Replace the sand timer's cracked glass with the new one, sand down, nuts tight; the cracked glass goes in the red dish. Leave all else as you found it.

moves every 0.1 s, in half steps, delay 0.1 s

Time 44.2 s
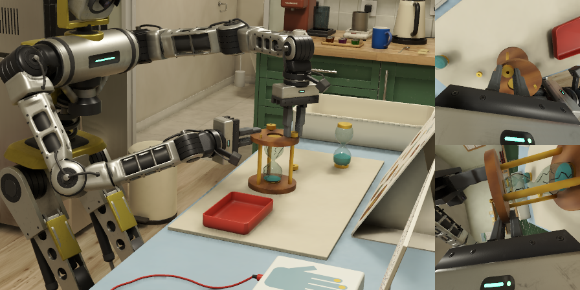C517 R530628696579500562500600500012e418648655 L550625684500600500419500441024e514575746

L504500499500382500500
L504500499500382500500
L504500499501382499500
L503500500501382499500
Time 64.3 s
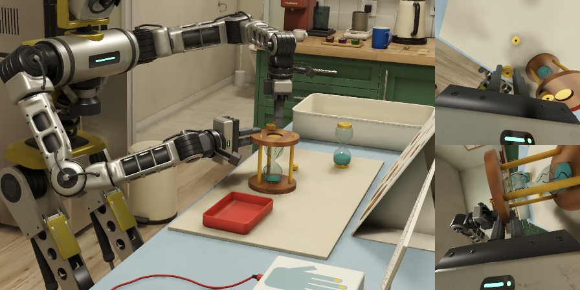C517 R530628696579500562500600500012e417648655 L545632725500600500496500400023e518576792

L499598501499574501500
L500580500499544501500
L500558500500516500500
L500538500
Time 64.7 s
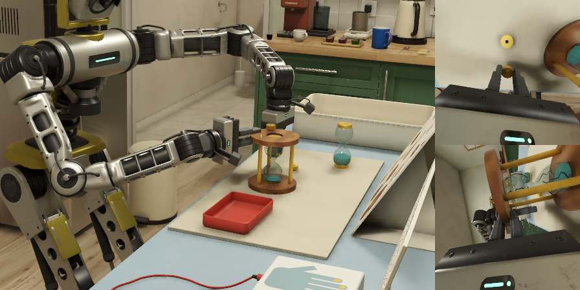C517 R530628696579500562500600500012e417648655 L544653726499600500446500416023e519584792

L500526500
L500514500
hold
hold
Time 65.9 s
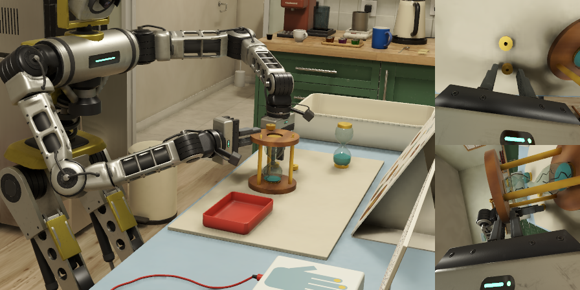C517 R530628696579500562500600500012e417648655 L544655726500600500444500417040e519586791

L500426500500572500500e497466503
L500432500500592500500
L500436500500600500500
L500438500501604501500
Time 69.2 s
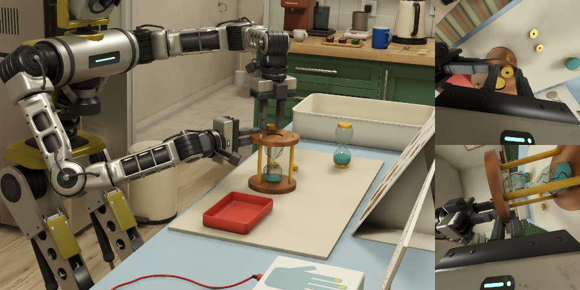C517 R530628696579500562500600500012e417648655 L538625700500600501590499544034e520577770

hold
hold
hold
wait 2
L500500500500450500500
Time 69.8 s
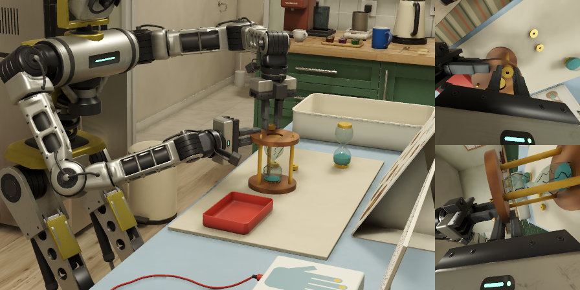C517 R530628696579500562500600500012e417648655 L538625700500600500590500544023e520577770

L500500500500402500500e499492501
L500500500500384500500
L500500500500382500500
L500500500500382500500
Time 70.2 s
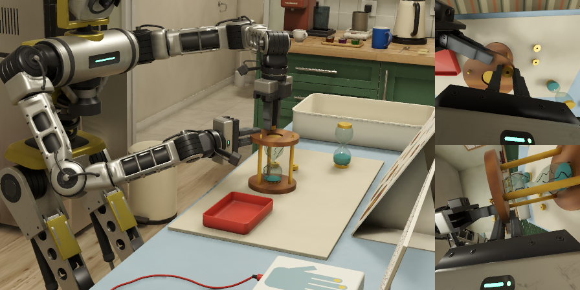C517 R530628696579500562500600500012e418648655 L538625700500600500551500586023e520576770

L500500500501384499500
L500500500501384499500e497486503
L500500500501382499500
L500500500501382499500
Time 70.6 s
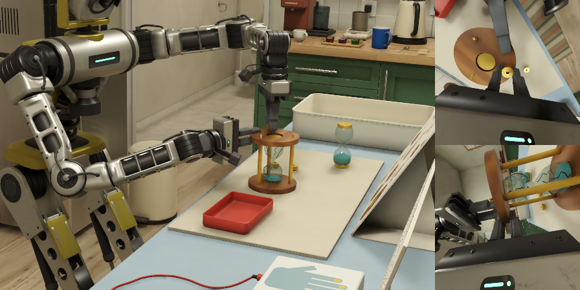C517 R530628696579500562500600500012e417648655 L538625700500600500466500594023e520575770

L500500500500382500500
L500500500500382500500
L500500500500382500500
L500500500501384499500
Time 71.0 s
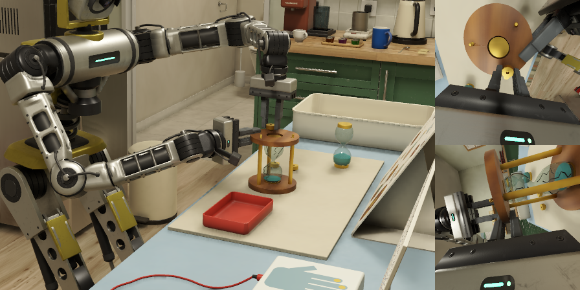C517 R530628696579500562500600500012e417648655 L538625700500600500405500532023e519573770

L500500500501384499500
L501500499500382500500e497486497
L501500499500382500500
L501500499501382499500
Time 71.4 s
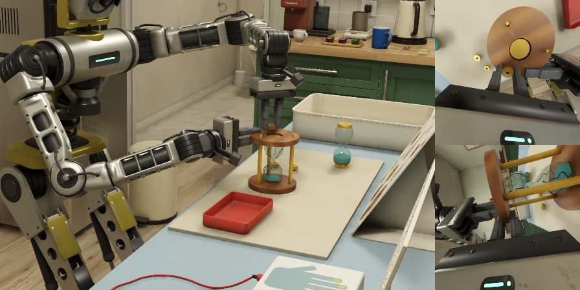C517 R530628696579500562500600500012e417648655 L538625700500600500415500447023e519571770

L500500500501382499500
L500500500501382499500
L500500500501382499500
L500500500501384499500
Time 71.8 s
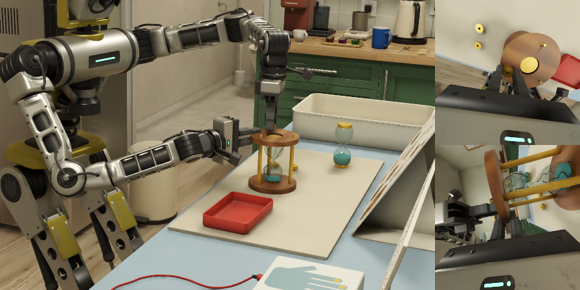C517 R530628696579500562500600500012e417648655 L538625700500600500488500401023e519570770

L500500500501384499500e494482497
L500500500500382500500
L500500500500382500500
L500500500501382501500
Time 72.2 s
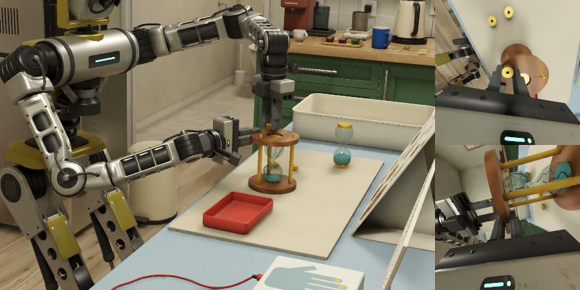C517 R530628696579500562500600500012e417648655 L538625700500600500569500427023e518567770

L500500500501390501500
L500500500500432500500
L500500500500476500500
hold
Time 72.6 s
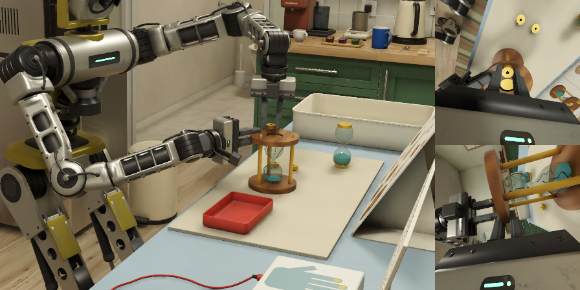C517 R530628696579500562500600500012e417648655 L538625700500600500600500492023e517565769

hold
L500500500500500500511
hold
hold
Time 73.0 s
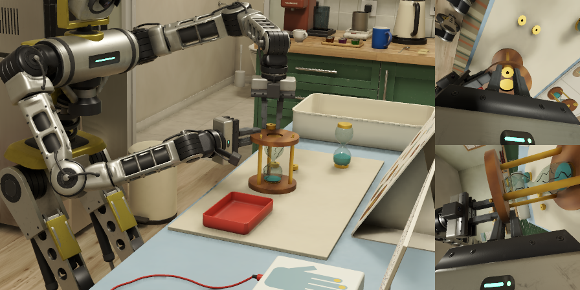C517 R530628696579500562500600500012e417648655 L538625700500600500600500494034e517565769

hold
L500500500500508500500
L500500500500550500500
L500500500500594500500
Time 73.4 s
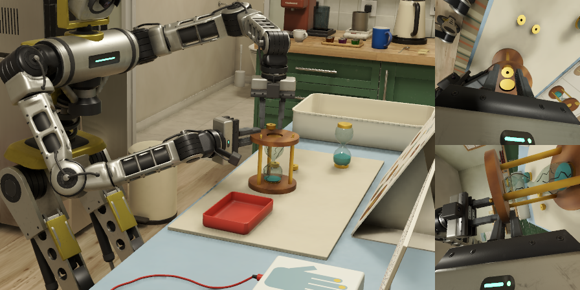C517 R530628696579500562500600500012e417648655 L538625700500600500599500487034e517565769

L500500500500612500500
L500502500500616500500
L500500500500618500500e501504499
L500500500500618500500
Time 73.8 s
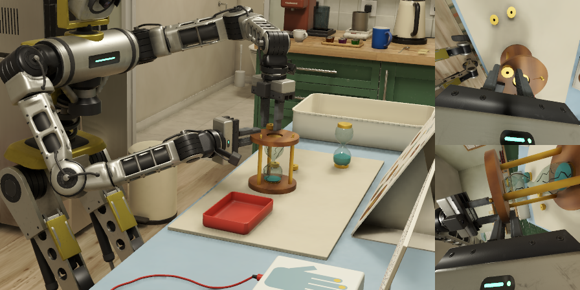C517 R530628696579500562500600500012e417648655 L538625700500600500556500417034e518568770

L500500500500618500500
L501500501500616500500
L501500501500616500500
L500500500500618500500
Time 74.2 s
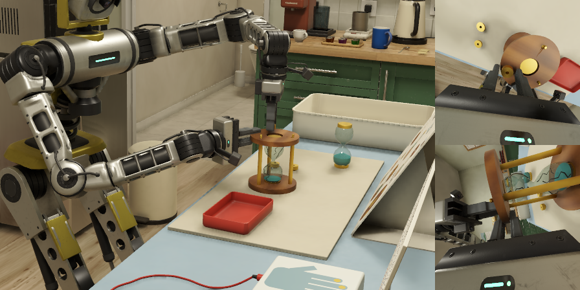C517 R530628696579500562500600500012e417648655 L538625700500600500472500404034e519570770

L499500499499618501500
L500500500499616501500
L500502500500616500500e500502500
L500500500500618500500
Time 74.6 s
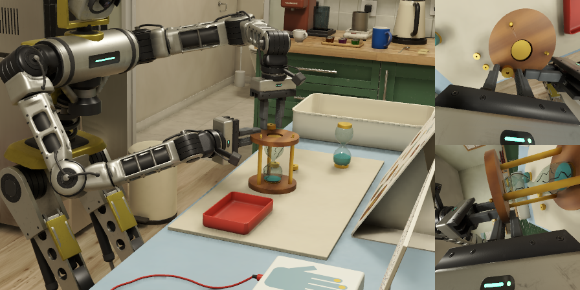C517 R530628696579500562500600500012e417648655 L538625700500600500408500461034e519572770

L500498500500618500500
L500500500500616500500
L500500500500616500500
L500500500499618501500
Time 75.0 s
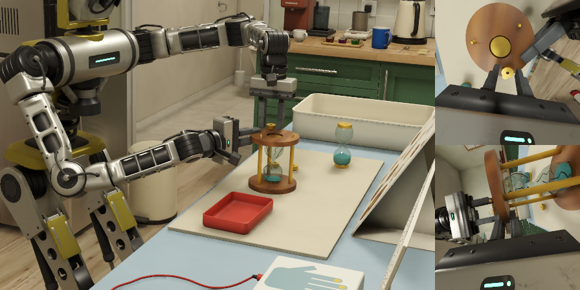C517 R530628696579500562500600500012e418648655 L538625700501600500412500547034e519573770

L500502500500618503500
L500500500500616500500e500500500
L500500500500616500500
L500500500500618500500
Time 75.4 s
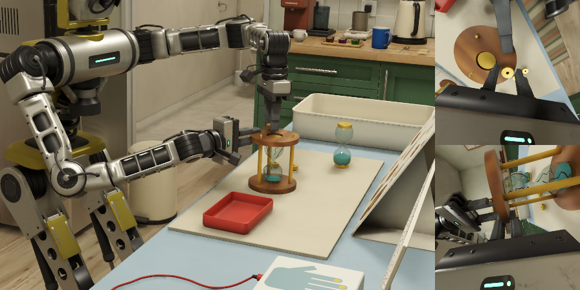C517 R530628696579500562500600500012e417648655 L538625700500600500480500598034e520575770

L500500500500618500500
L499500499500616500500
L500500500500616500500
L500500500500610500466
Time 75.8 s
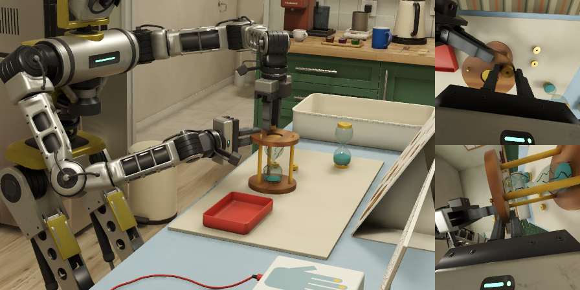C517 R530628696579500562500600500012e417648655 L538625700500600500563500577034e520576770

L500500500500568500500
L500502500500524500500
hold
L500500500500492500500
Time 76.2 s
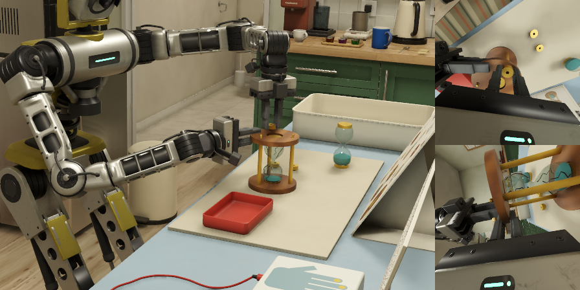C517 R530628696579500562500600500012e417648655 L538625700501600500589500545023e520577770

L500500500500450500500e499490501
L500500500500406500500
L500500500500386500500
L500500500500382500500
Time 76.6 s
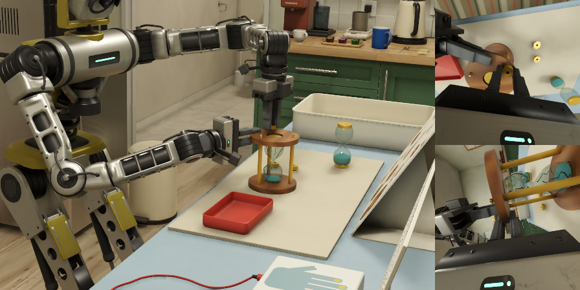C517 R530628696579500562500600500012e417648655 L538625700500600500559500581023e520576770

L500500500500382500500
L500500500500382500500
L500500500500382500500
L500500500500382500500e499490499
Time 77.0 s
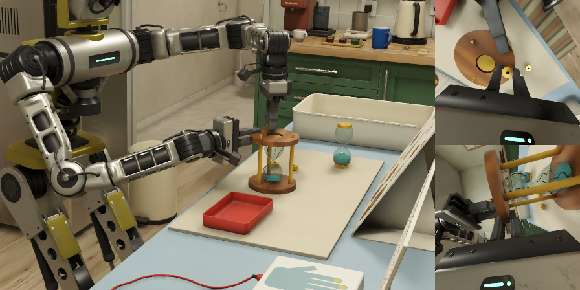C517 R530628696579500562500600500012e417648655 L538625700500600500474500597023e520576770

L500500500500382500500
L500500500500382500500
L500500500500382500500
L500500500501382499500e497488497
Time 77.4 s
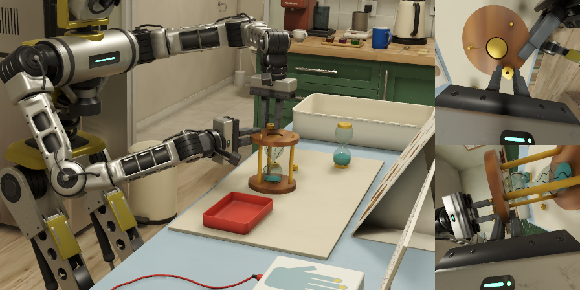C517 R530628696579500562500600500012e417648655 L538625700500600500409500541023e520574770

L500500500503382500500
L500500500500382500500
L500500500500382500500
L500500500500382500500
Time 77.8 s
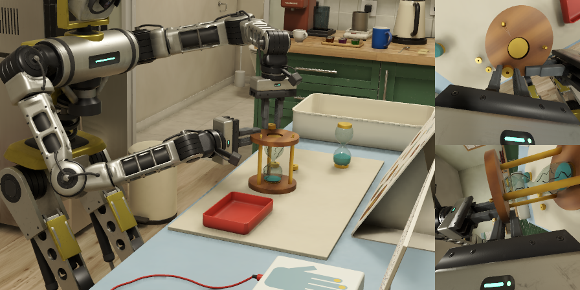C517 R530628696579500562500600500012e418648655 L538625700500600500411500455023e519572770

L500500500501382499500e497488500
L500500500501382499500
L500500500501382499500
L500500500500382500500
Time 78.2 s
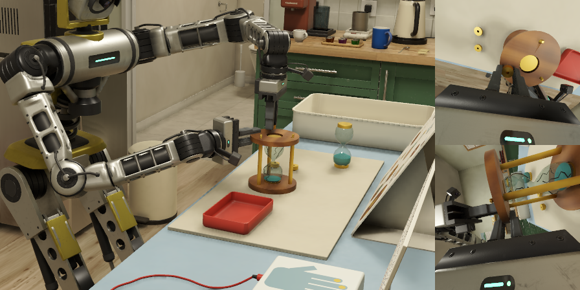C517 R530628696579500562500600500012e417648655 L538625700500600500479500402023e519570770

L500500500500382500500e496484498
L500500500501382499500
L500500500501382499500
L500500500500382500500
